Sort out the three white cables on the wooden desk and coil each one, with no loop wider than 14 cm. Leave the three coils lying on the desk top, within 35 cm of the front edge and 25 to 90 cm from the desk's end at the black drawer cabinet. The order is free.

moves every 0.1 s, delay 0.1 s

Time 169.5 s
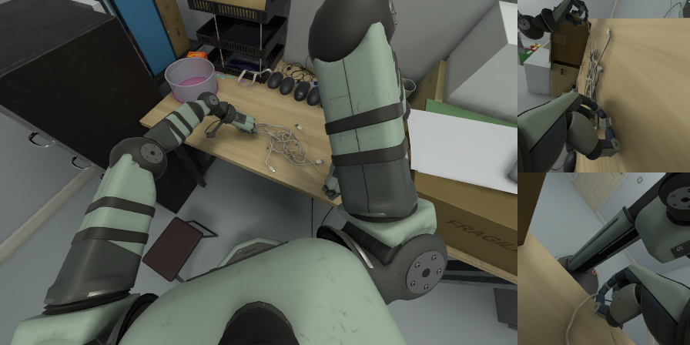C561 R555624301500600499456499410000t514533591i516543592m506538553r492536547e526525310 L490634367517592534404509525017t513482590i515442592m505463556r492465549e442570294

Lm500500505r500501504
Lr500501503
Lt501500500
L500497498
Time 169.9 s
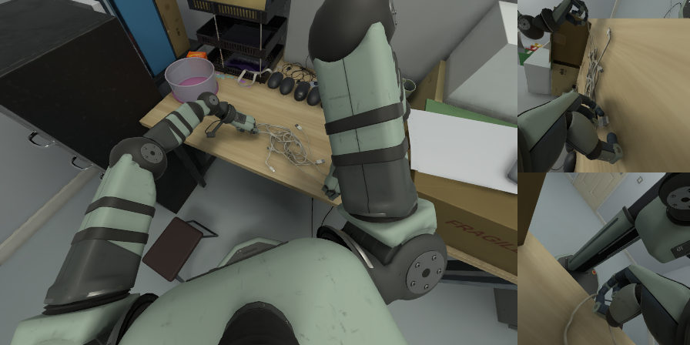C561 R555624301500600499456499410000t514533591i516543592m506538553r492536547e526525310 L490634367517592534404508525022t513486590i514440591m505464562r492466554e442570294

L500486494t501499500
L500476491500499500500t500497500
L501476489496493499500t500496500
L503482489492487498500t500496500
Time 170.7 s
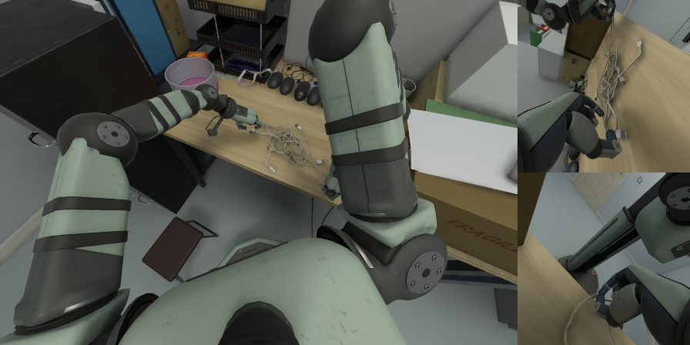C561 R555624301500600499456499410000t514533591i516543592m506538553r492536547e526525310 L492622362513596526401512503017t514481590i514440591m505464562r492466555e437552291

L508494490492484496500
L509497490494484495500
L510499489494484495500
L511500489495484494500
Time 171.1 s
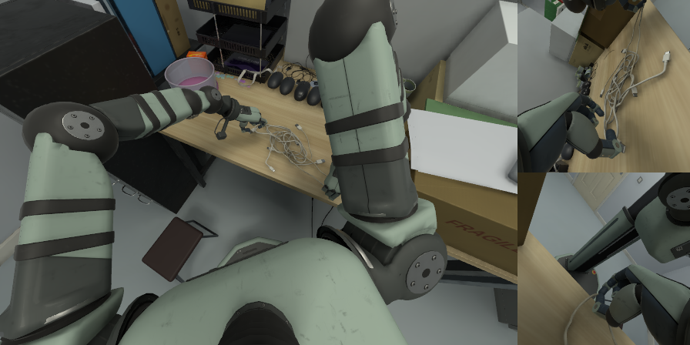C561 R555624301500600499456499410000t514533591i516543592m506538553r492536547e526525310 L496620357513598516405517474017t514481590i514440591m505464562r492466555e434545289

L511502489495483494500
L511502490495483494500
L511501490494484494500
L511501489494484494500
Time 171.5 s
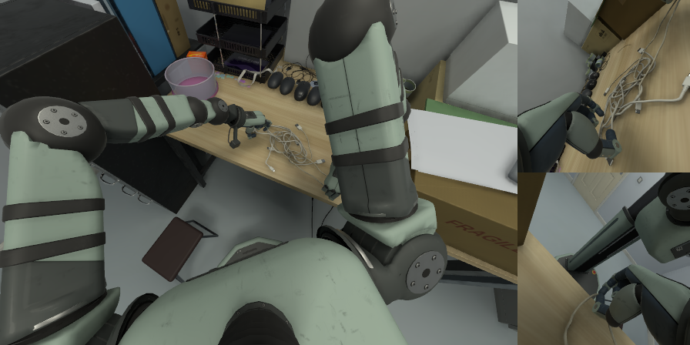C561 R555624301500600499456499410000t514533591i516543592m506538553r492536547e526525310 L501621353517598512416521450017t514481590i514440591m505464562r492466555e433544288

L511502489495483495500
L511502489495483495500e500501501
L511502489495484494500
L510502489494484494500
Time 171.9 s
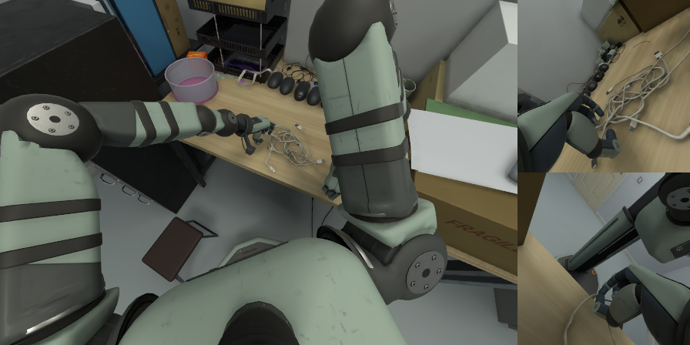C561 R555624301500600499456499410000t514533591i516543592m506538553r492536547e526525310 L506622348523597509433522429017t514481590i514440591m505464562r492466555e433543288

L511502489494483494500
L510501490495485495500
L506500493498491497500
hold
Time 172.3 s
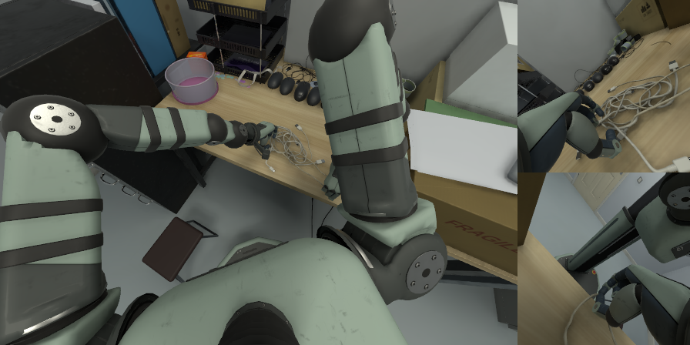C561 R555624301500600499456499410000t514533591i516543592m506538553r492536547e526525310 L511623344528596507452520414017t514481590i514440591m505464562r492466555e435543288

L500499499500500500500
hold
hold
L499499499t497494502i503505502
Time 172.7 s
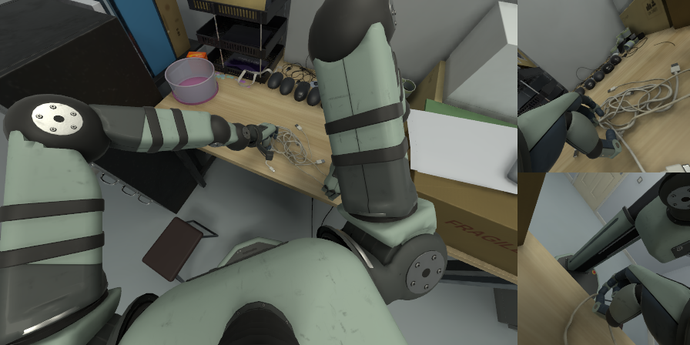C561 R555624301500600499456499410000t514533591i516543592m506538553r492536547e526525310 L511623344528596507453520414017t514481590i514440591m505464562r492466555e435543288

Lt498485500
Lt498486501i503505502
Lt499490501i501506502
Lt500496502i501506501
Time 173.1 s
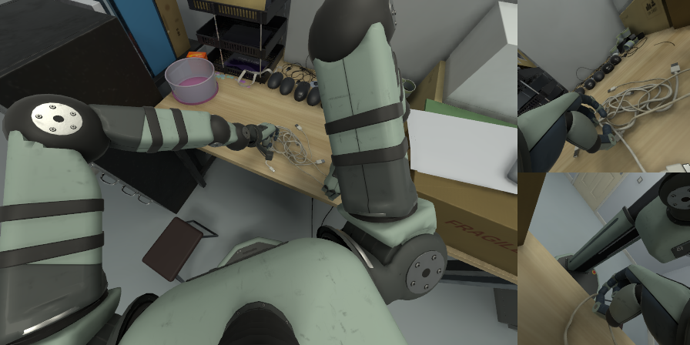C561 R555624301500600499456499410000t514533591i516543592m506538553r492536547e526525310 L511623344528596507453520414000t512468592i517446594m505464562r492466555e435543288

Lt499499503i500506501
Lt499501504i500506501
Lt499503505i500506501
Lt499503505
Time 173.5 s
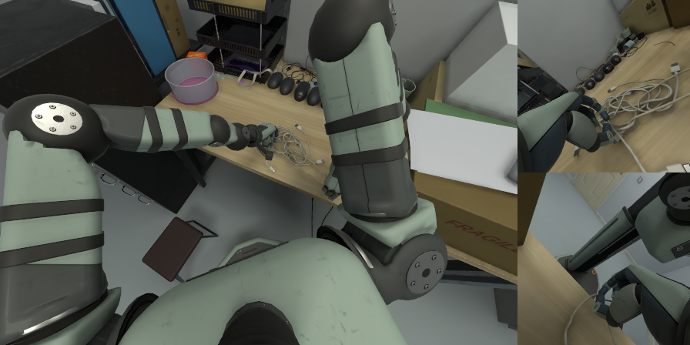C561 R555624301500600499456499410000t514533591i516543592m506538553r492536547e526525310 L511623344528596507453520414000t511468596i518453596m505464562r492466555e435543288

Lt499503504i500502502
Lt499503503i500499502
Lt499503503i500498503
Li500498502
Lt500505503i500493505
Lt500515504i498481508
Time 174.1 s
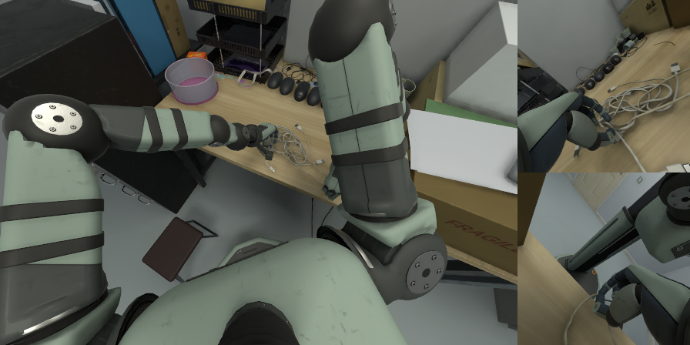C561 R555624301500600499456499410000t514533591i516543592m506538553r492536547e526525310 L511623344528596507453520414003t509473602i518452600m505464562r492466555e435543288

Lt502528503i497469506
Lt503532500i496465501
Lt503525498i496476498
Lt502515497i498487497
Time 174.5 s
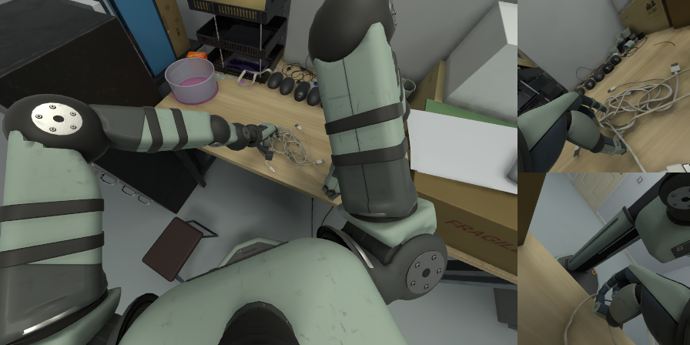C561 R555624301500600499456499410000t514533591i516543592m506538553r492536547e526525310 L511623344528596507453520414047t511501605i514419606m505464562r492466555e435543288

hold
hold
hold
hold
hold
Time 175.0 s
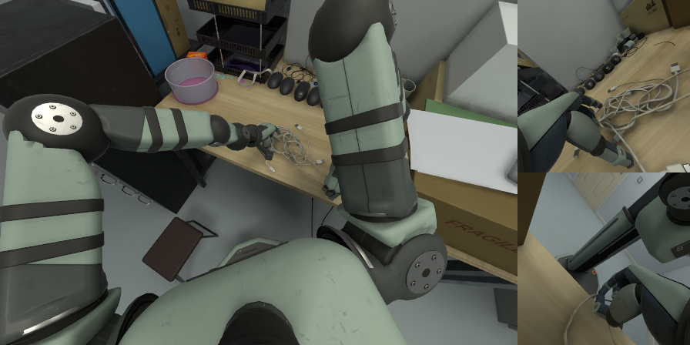C561 R555624301500600499456499410000t514533591i516543592m506538553r492536547e526525310 L511623344528596507453520414061t513511603i513411604m505464562r492466555e435543288

Lt500496501i500504501
Lt500490502i500509502
Lt500487501i500512501
Lt500487501i499513501
Lt500488500i500512500
Lt500489500i500511500
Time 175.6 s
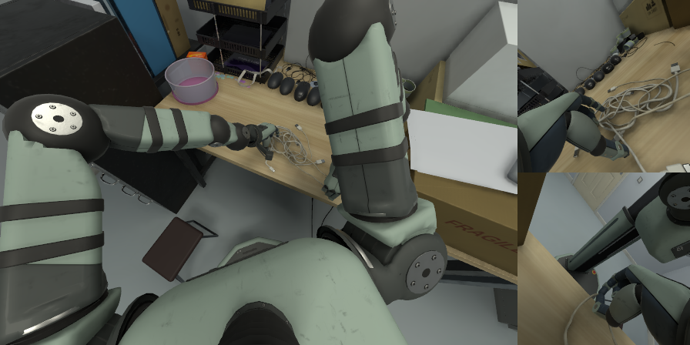C561 R555624301500600499456499410000t514533591i516543592m506538553r492536547e526525310 L511623344528596507453520414043t513499605i513423605m505464562r492466555e435543288

Lt500489500i500511500
Lt500489500i500511500
Lt500490500i500511500
Lt500492500i500505500
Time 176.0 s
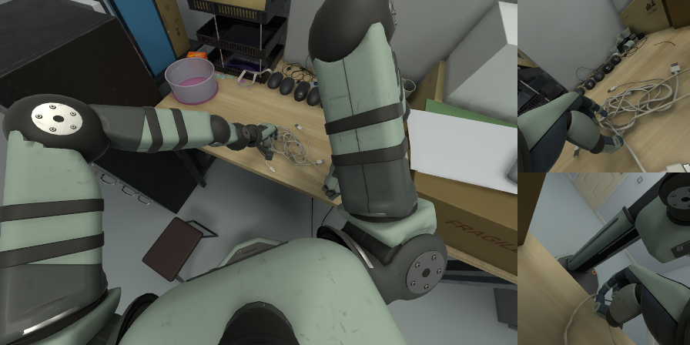C561 R555624301500600499456499410000t514533591i516543592m506538553r492536547e526525310 L511623344528596507453520414021t513485605i513438606m505464562r492466555e435543288

Lt500497500i500505500
Lt500496500
Lt500497499i500505499
Lt500499500i500501500
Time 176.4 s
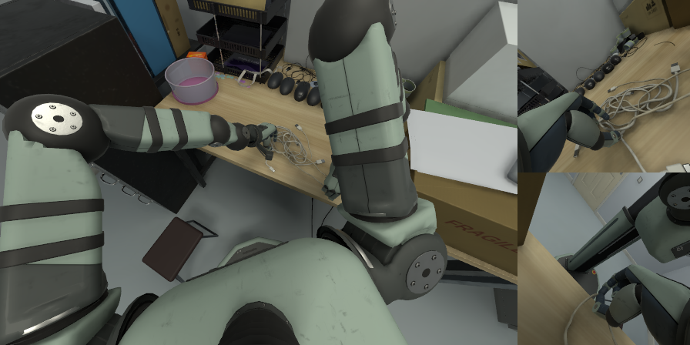C561 R555624301500600499456499410000t514533591i516543592m506538553r492536547e526525310 L511623344528596507453520414012t513479605i513444606m505464562r492466555e435543288

Lt500499500
hold
Lt500499500
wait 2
L505502500494501504500
L510505500488503507500
L511508499488503507500
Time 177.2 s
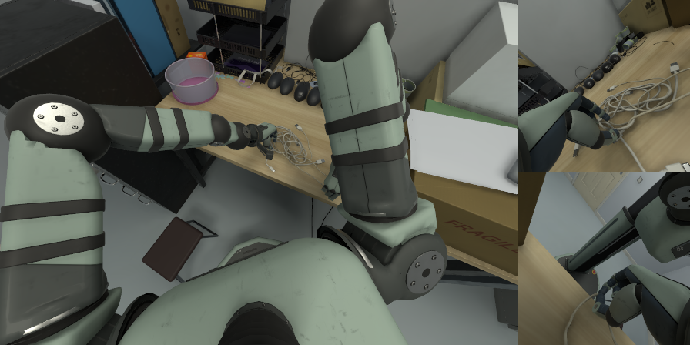C561 R555624301500600500456499410000t514533591i516543592m506538553r492536547e526525310 L513624345525597501451514414010t513477605i513445606m505464562r492466555e440543289

L508510499492502505500
L504513499
L500514499499500501500
L494509502
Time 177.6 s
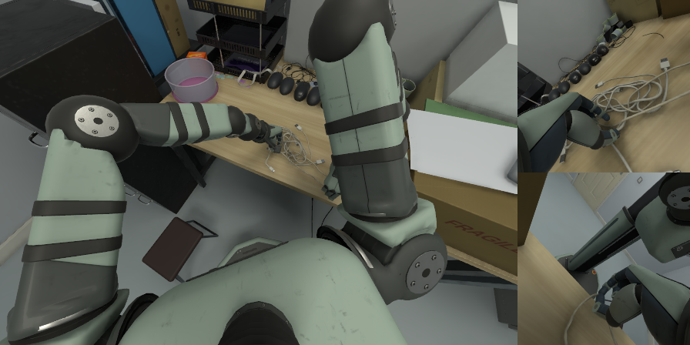C561 R555624301500600499456499410000t514533591i516543592m506538553r492536547e525525310 L515629344519598491449502414010t513477605i513445606m505464562r492466555e445546290

L488503504
L485499506
L485499506
L485499506
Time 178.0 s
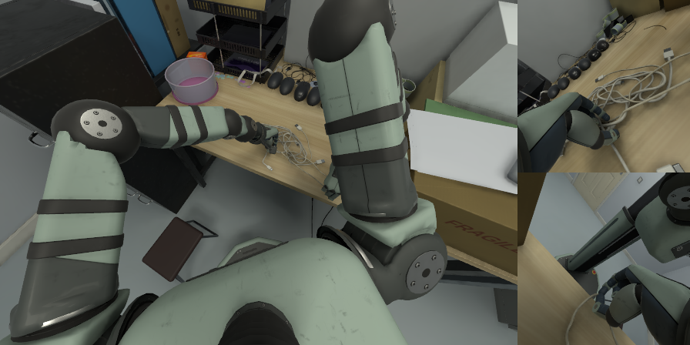C561 R555624301500600500456499410000t514533591i516543592m506538553r492536547e526525310 L511630347519598491449502414010t513477605i513445606m505464562r492466555e442547290

L484499506
L484499506
L486500506
L490500504i499500499
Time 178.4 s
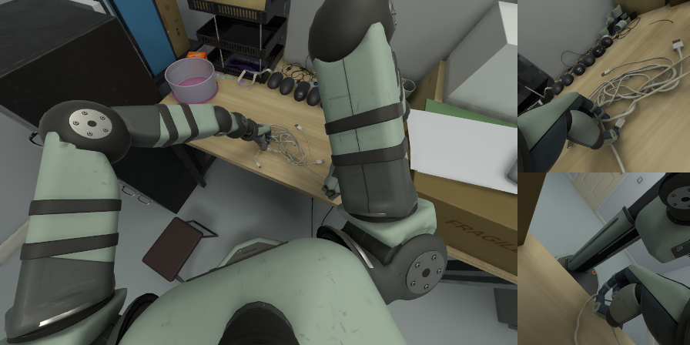C561 R555624301500600500456499410000t514533591i516543592m506538553r492536547e526525310 L505630349519598491449501414010t513477605i513445606m505464562r492466555e439547290

hold
hold
Li499499500
hold
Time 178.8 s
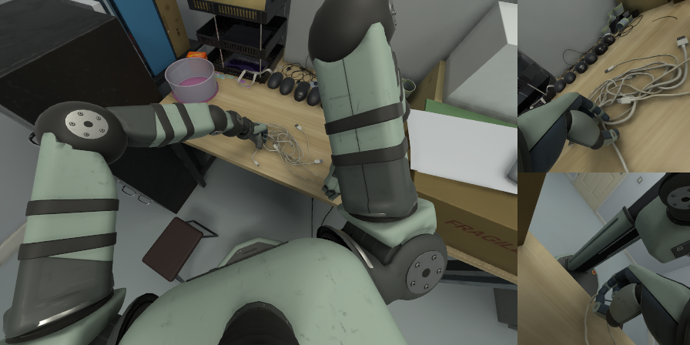C561 R555624301500600499456499410000t514533591i516543592m506538553r492536547e526525310 L503630350519598491449501414010t513477605i513445605m505464562r492466555e438547290

hold
hold
hold
hold
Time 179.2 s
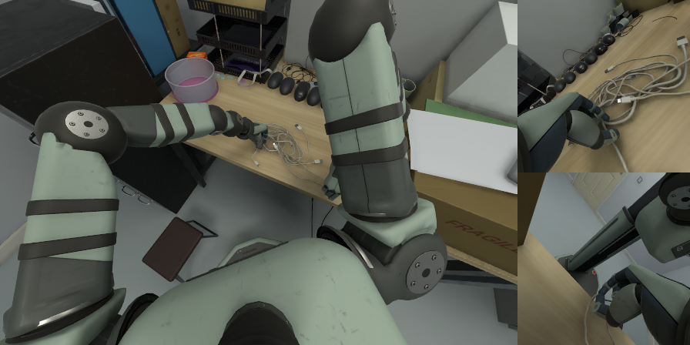C561 R555624301500600499456499410000t514533591i516543592m506538553r492536547e526525310 L503630350519598491449501414010t513477605i513445605m505464562r492466555e438547290

hold
Li500499501
hold
hold
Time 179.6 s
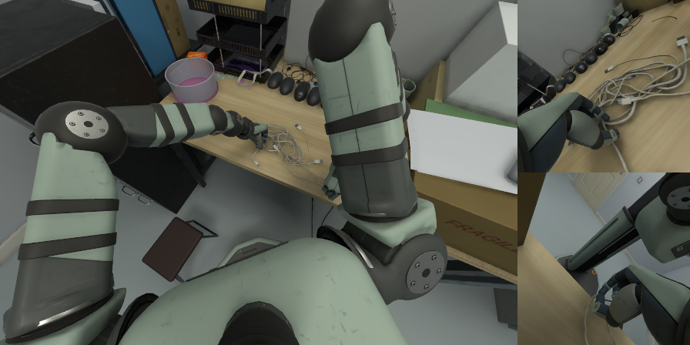C561 R555624301500600499456499410000t514533591i516543592m506538553r492536547e526525310 L503630350519598491449501414010t513477605i513445605m505464562r492466555e438547290

hold
Li499499500
hold
R500502500 L500494498
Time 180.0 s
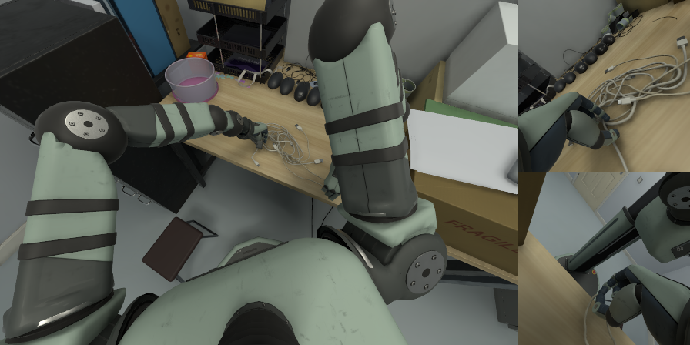C561 R555624301500600500456499410000t514533591i516543592m506538553r492536547e526525310 L503630350519598491449502414010t513477605i512445605m505464562r492466555e438547290

R499507501 L501483498
R498511501 L502476497501502500500
R498512501 L504478494503505500500i500501500
R498511502 L506483491504509501500
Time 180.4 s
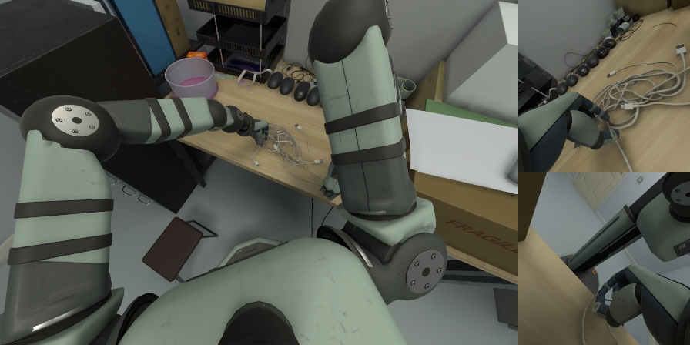C561 R554628302500600499456499410000t514533591i516543592m506538553r492536547e526528313 L504624349518598491447502415011t513477605i512444606m505464562r492466555e438542288

R497511502 L509489488505512501500
R498509501 L511493486507514502500
L511495485507515502500e499497498
L512495485507515502500e499499499
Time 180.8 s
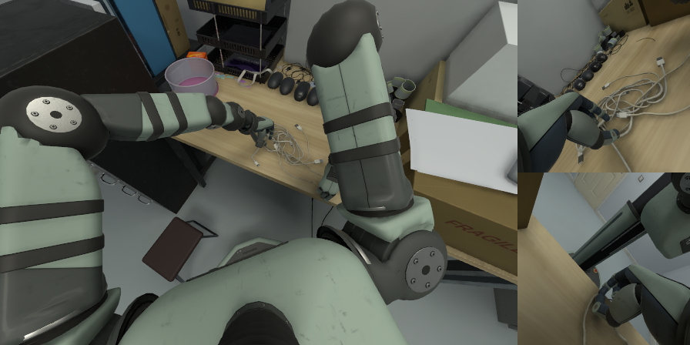C561 R554632303500600499456499410000t514533591i516543592m506538553r492536547e527531315 L508620345515599497433508427010t513477605i512445606m505464562r492466555e438539286

L512495485507515501500
L512495484507515501500
L511495485507515502500
L509496487506512502500
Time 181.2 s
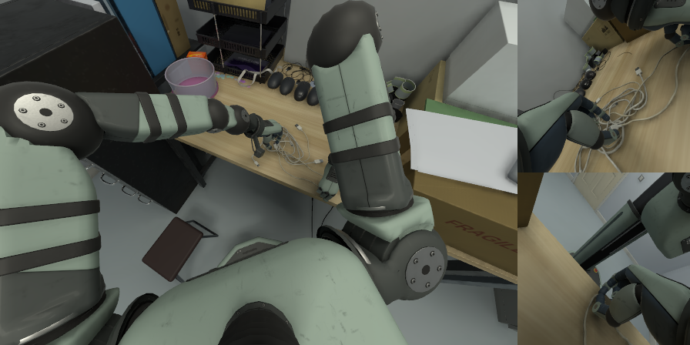C561 R554632303500600500456499410000t514533591i516543592m506538553r492536547e527531315 L513618339513599504418513445010t513477605i512445606m505464562r492466555e438537286

L505498493
R499500499
hold
hold
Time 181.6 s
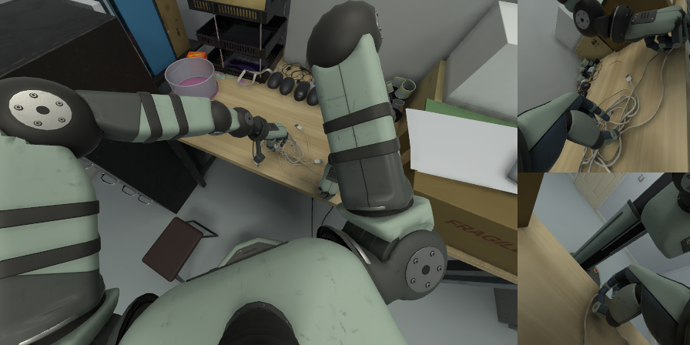C561 R554632303500600499456499410000t514533591i516543592m506538553r492536547e527531315 L515617337512599507414514452010t513477605i512445606m505464562r492466555e439536285

hold
Li500498500
L499499499500501500500t500507501i500491501
Lt499518502i499479501
Lt500527500i500474500
Lt500527498i500475497
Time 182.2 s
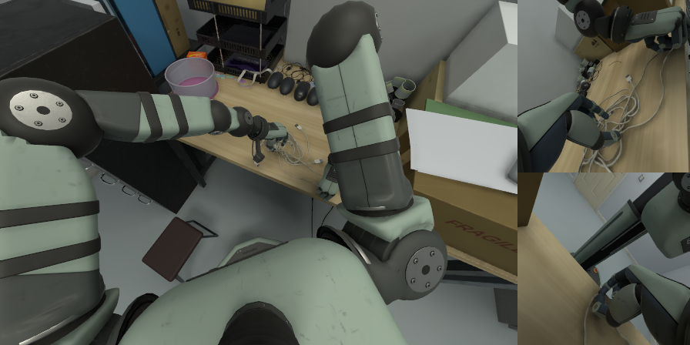C561 R554632303500600500456499410000t514533591i516543592m506538553r492536547e527531315 L515617337512599506413514452027t512487606i512432607m505464562r492466555e439536285

Lt501519497i501484497
hold
Lt500504499
hold
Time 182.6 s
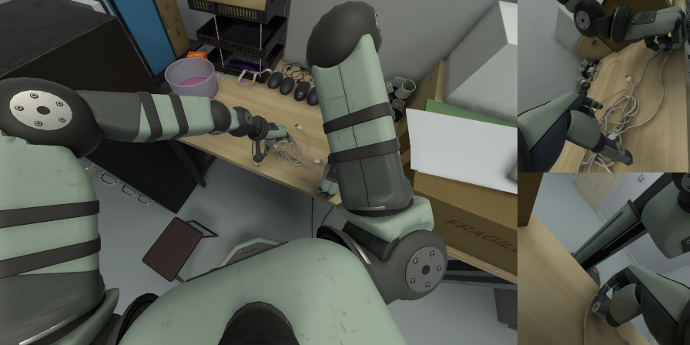C561 R554632303500600500456499410000t514533591i516543592m506538553r492536547e527531315 L515617337512599506413514452060t513510604i513412604m505464562r492466555e439536285

Rt502515491i503486490 L500501498500502500500t500497501i500503501
Rt500500501i500501500m500500502r500499503 L502503496500506501500t500494501i500506501
R500495500t499482506i498522506m500499506r500498507 L503505494500510501500t500491499i500509499
R499487503t498471506i497532506m500500507r500499506 L504506494500512501500t500490494i500510494
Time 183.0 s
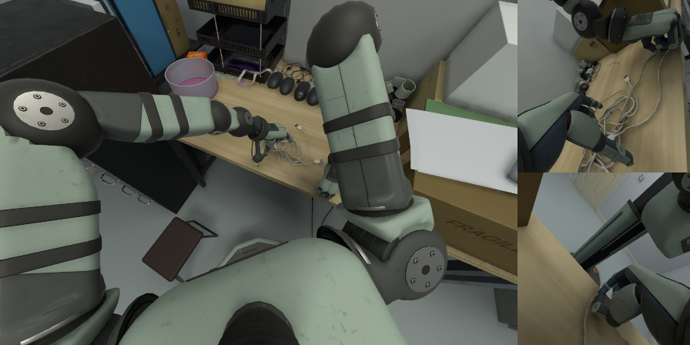C561 R554632303500600499456499410000t514533592i516544593m506538554r492535548e527530314 L515618336512599505410513457054t513506604i513416605m505464562r492466555e440537286

R498482508500503500500i497530504r500499505 L504505494500512502500t500489489i500510490
R498482515500507500500m500500504r500500503 L503505494500512502500t500489487i500510488
R498484521500514500500t500493499i500505499 L504506494499512502500t500490491i500510492
R498486528500521500500i500501500 L504507495499511502500t501490495i501510496
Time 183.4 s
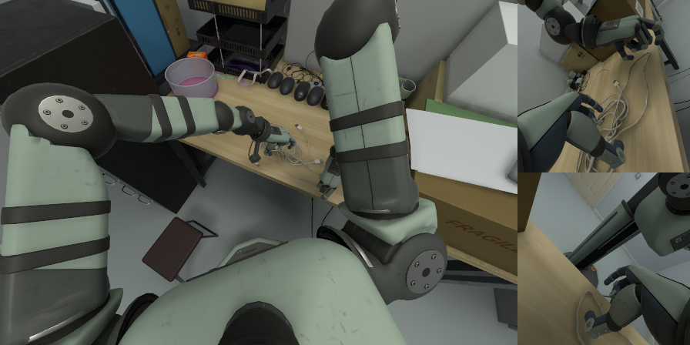C561 R553625308500600500450500413039t513505598i513576598m506537561r492534555e532524312 L517621334510599503404510474033t513492594i513430594m505464562r492466555e442540288

R498488532500525500500t500498500 L503504495500509501500t501490498i501510499
R498490533500526500500 L501501497500505500500t501490500i501510500
R499492530500526500500 Lt501490500i501505500
R500494524501527500500 Li501505500
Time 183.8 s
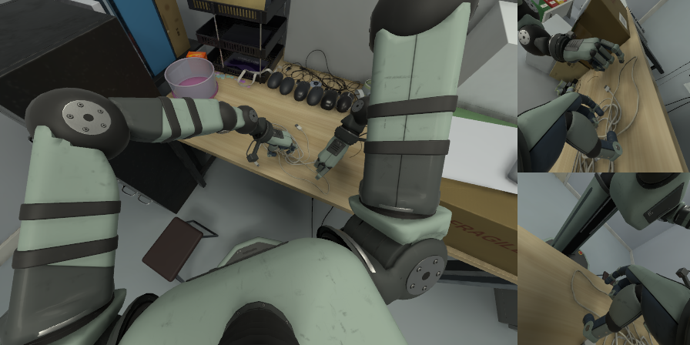C561 R553620322500600499422499437041t513503598i513576598m506537562r492534555e549521310 L518622333509600501402509485016t514481591i514442592m505464562r492466555e444541288

R500496519501527500500 Li500504500
R501497514500527500500 Lt499504499i500504499
R501498512500527500500 Lt499500498i501509497m500500498r500500499
R502499511500526500500 Lt499502500i500501500m500500501r500500501
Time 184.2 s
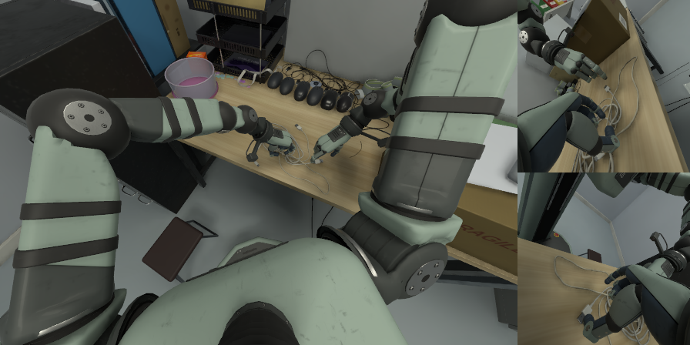C561 R553619330499600499404499473041t513503598i513576598m506537562r492534555e558519307 L518622333509600501402509485010t514477590i515446591m505464562r492466555e443541288

R502499510500526500500e507497496 L499502499t501497501m500500501
R502499510501526499500e504497496 L500506499r500500501
R501499511501527499500 L500509498
R501499511500527500500 L499510498i500499500
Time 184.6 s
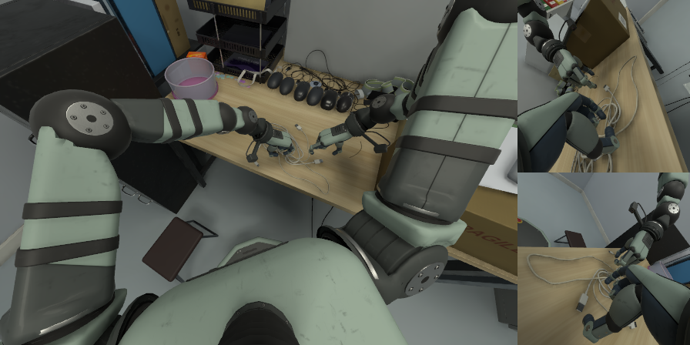C561 R554619335500600500401500511041t513503598i513576598m506537562r492534555e560517305 L518624333509600501402509485008t515475591i515447592m505464563r492466556e444543289

R502499510500526500500 L499510499t500500499
R502499510500526500500 L500510499
R502499511500526500500 L500510499
R501499510500526500500 L499510499
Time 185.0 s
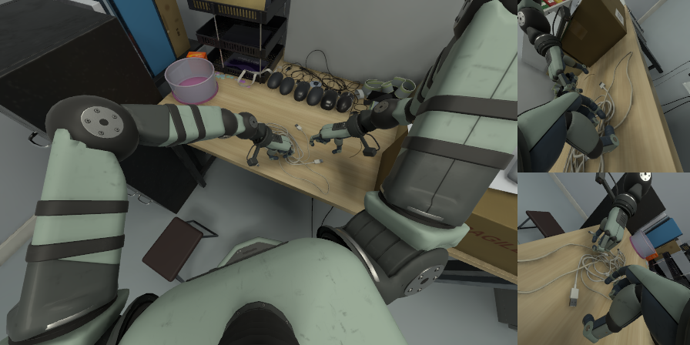C561 R555619340499600500413500549041t513503598i513576598m506537562r492534555e561515303 L518629332509600501402509485008t515475590i515446592m505464563r492466556e444546290

R501499510501526499500 L499510499
R501499510501526499500 L499510499
R502499510500526500500 L500508499
R502500511500526500500 L500504499
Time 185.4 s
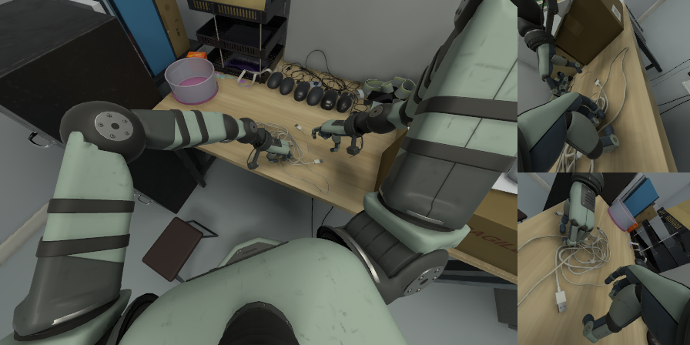C561 R556619345500600500438500579041t513503598i513576598m506537562r492534555e556513301 L518634333509600501402509484008t515475590i515446592m505464563r492466556e445549291

R501500508500521500500
R500499503500511500500
hold
hold
